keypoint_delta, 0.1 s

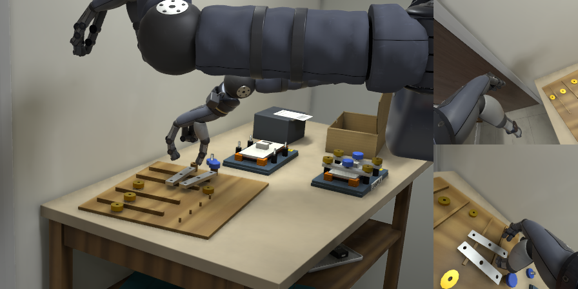R -38 517 1597, -4 100 2, -92 -4 40, 45, tips 15 17 124, 24 77 125, 7 76 125, -10 40 66, -21 39 60. L -164 221 1255, 0 100 0, 95 0 -30, 96, tips 15 12 123, 21 -106 124, 4 -106 125, -13 -107 122, -28 -104 102. Base. Camera 578, 2 29 96, 100 -6 0

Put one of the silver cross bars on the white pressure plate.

R499502499500500500499500498t500500500i500500500m500500500r500500500l500500500 L500500500 B500500500
